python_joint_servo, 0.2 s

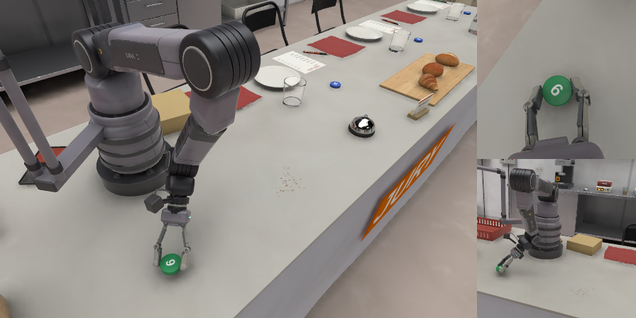R joints 33 71 140 -141 68 26, 197 -268 35, 4 -72 -69, -100 -6 1, 42. Camera 380 -555 590, -13 74 -66, 98 18 1
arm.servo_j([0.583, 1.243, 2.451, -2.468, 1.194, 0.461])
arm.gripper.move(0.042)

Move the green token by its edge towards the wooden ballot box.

arm.servo_j([0.585, 1.262, 2.437, -2.471, 1.199, 0.464])
arm.gripper.move(0.032)
